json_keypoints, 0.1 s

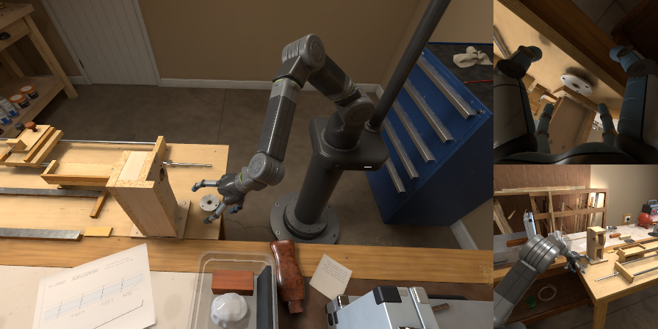R 380 -502 885, -9 -62 -78, 99 -17 2, 133, tips 0 -74 147, 74 0 147, 0 75 147, -74 0 147. Camera 794 -387 1560, -65 -2 -76, -3 100 1
{"arm": {"points": [391.3, -427.3, 978.1, 305.2, -489.4, 883.6, 455.6, -514.8, 886.3], "thumb": [0.0, -73.8, 146.9], "index": [74.5, 0.0, 146.7], "middle": [0.3, 74.8, 147.1], "ring": [-74.5, 0.0, 146.7]}}

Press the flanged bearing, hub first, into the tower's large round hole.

{"arm": {"points": [395.0, -437.9, 1003.2, 315.8, -482.9, 899.0, 448.5, -519.8, 905.3], "thumb": [0.0, -68.4, 146.9], "index": [62.6, 0.0, 146.7], "middle": [0.3, 63.9, 147.1], "ring": [-62.6, 0.0, 146.7]}}
